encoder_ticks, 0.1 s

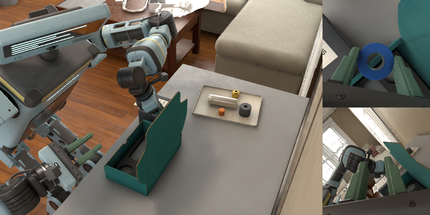R joints 76 69 -20 113 -28 44 -28, 504 -239 310, 29 95 9, 85 -22 -48, 26. L joints 142 24 -97 113 -100 101 124, 516 121 119, 38 31 -87, 61 -79 -1, 51. Torso joints 262. Base. Camera 957 -694 949, -37 67 -65, 88 47 -2
2918,2835,1817,3333,1729,2551,1727,26,3669,2325,944,3334,909,3201,3455,51,262,0,0,2048

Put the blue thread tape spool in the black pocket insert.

2918,2835,1817,3333,1729,2551,1727,26,3689,2231,921,3282,943,3174,3494,49,262,0,0,2048
